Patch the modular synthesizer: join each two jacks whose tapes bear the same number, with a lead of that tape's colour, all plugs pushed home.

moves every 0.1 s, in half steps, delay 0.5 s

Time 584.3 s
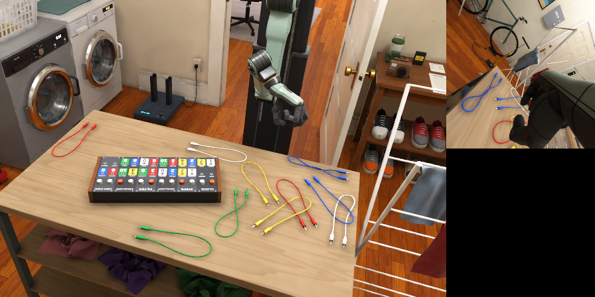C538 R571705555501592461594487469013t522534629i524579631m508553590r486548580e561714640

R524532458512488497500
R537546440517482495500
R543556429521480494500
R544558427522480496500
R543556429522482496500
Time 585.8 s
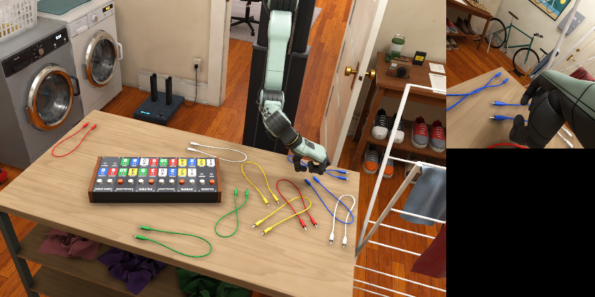C538 R593733523513599504599487493013t522534629i524579631m508553590r486548580e560705602

hold
R501516519500490500500
R504532537500482500500
R505532535500488500500
R501524519
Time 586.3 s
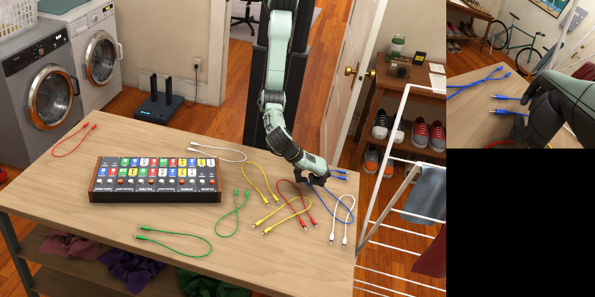C538 R594742522513599508599487493013t522534629i524579631m508553590r486548580e560703598

R499520509
R499516503
R500510500
R500506500
hold
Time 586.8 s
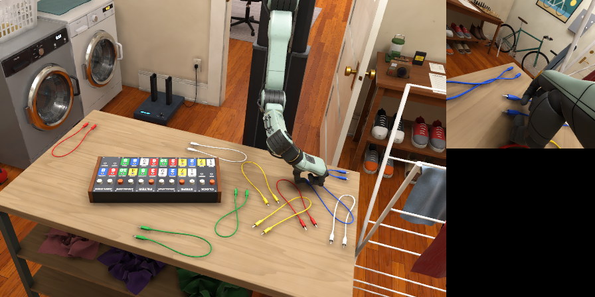C538 R595747528512599509599487502013t522534629i524579631m508553590r486548580e561705601

hold
R502502499
hold
R503504501
R502506499
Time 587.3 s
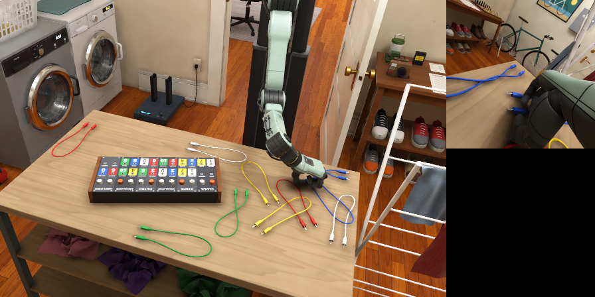C538 R594750528512599509599487502012t522534628i524579631m508553590r486548580e561706603

R502506499
Rt500499501
hold
hold
Rt500503501i500496500
